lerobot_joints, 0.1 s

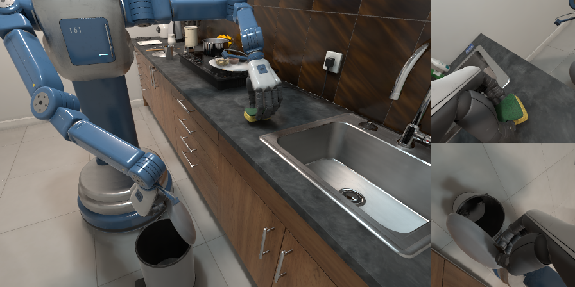R joints 54 -9 -52 34 50 -101 109, 701 128 589, -50 58 -64, -6 -76 -64, 6, tips 21 60 175, 30 91 177, 5 85 177, -18 84 173, -39 88 155. L joints 110 85 -121 110 72 -46 22, 667 544 867, -1 5 -100, -99 17 2, 44, tips 22 -34 176, 30 -99 178, 5 -100 177, -18 -97 173, -39 -99 155. Torso joints 297. Camera 1396 16 1280, -76 36 -54, 43 90 0
{"right_j1.pos": 53.5, "right_j2.pos": -9.1, "right_j3.pos": -51.7, "right_j4.pos": 34.0, "right_j5.pos": 50.4, "right_j6.pos": -101.2, "right_j7.pos": 108.7, "right_grip.pos": 5, "right_thumb_x.pos": 21.2, "right_thumb_y.pos": 60.4, "right_thumb_z.pos": 175.1, "right_index_x.pos": 29.8, "right_index_y.pos": 91.1, "right_index_z.pos": 177.3, "right_middle_x.pos": 5.4, "right_middle_y.pos": 85.1, "right_middle_z.pos": 177.3, "right_ring_x.pos": -17.7, "right_ring_y.pos": 84.2, "right_ring_z.pos": 173.0, "right_little_x.pos": -39.4, "right_little_y.pos": 87.5, "right_little_z.pos": 155.4, "left_j1.pos": 109.7, "left_j2.pos": 84.6, "left_j3.pos": -120.6, "left_j4.pos": 109.9, "left_j5.pos": 72.0, "left_j6.pos": -45.6, "left_j7.pos": 22.3, "left_grip.pos": 32, "left_thumb_x.pos": 22.2, "left_thumb_y.pos": -34.0, "left_thumb_z.pos": 176.2, "left_index_x.pos": 29.8, "left_index_y.pos": -98.8, "left_index_z.pos": 177.6, "left_middle_x.pos": 5.5, "left_middle_y.pos": -100.0, "left_middle_z.pos": 177.3, "left_ring_x.pos": -17.6, "left_ring_y.pos": -97.3, "left_ring_z.pos": 173.3, "left_little_x.pos": -39.2, "left_little_y.pos": -99.0, "left_little_z.pos": 155.3, "t1.pos": 297.4}

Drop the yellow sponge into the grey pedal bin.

{"right_j1.pos": 53.5, "right_j2.pos": -9.1, "right_j3.pos": -51.7, "right_j4.pos": 34.0, "right_j5.pos": 50.4, "right_j6.pos": -101.2, "right_j7.pos": 108.7, "right_grip.pos": 0, "right_thumb_x.pos": 20.5, "right_thumb_y.pos": 63.3, "right_thumb_z.pos": 174.2, "right_index_x.pos": 29.8, "right_index_y.pos": 89.0, "right_index_z.pos": 177.1, "right_middle_x.pos": 5.8, "right_middle_y.pos": 84.1, "right_middle_z.pos": 176.9, "right_ring_x.pos": -17.7, "right_ring_y.pos": 84.1, "right_ring_z.pos": 173.0, "right_little_x.pos": -39.3, "right_little_y.pos": 88.2, "right_little_z.pos": 155.4, "left_j1.pos": 111.4, "left_j2.pos": 85.2, "left_j3.pos": -117.9, "left_j4.pos": 110.3, "left_j5.pos": 75.0, "left_j6.pos": -49.4, "left_j7.pos": 19.8, "left_grip.pos": 21, "left_thumb_x.pos": 22.0, "left_thumb_y.pos": -40.9, "left_thumb_z.pos": 175.0, "left_index_x.pos": 29.8, "left_index_y.pos": -93.8, "left_index_z.pos": 177.6, "left_middle_x.pos": 5.5, "left_middle_y.pos": -98.0, "left_middle_z.pos": 176.8, "left_ring_x.pos": -17.6, "left_ring_y.pos": -94.4, "left_ring_z.pos": 172.3, "left_little_x.pos": -39.1, "left_little_y.pos": -97.1, "left_little_z.pos": 155.3, "t1.pos": 297.4}
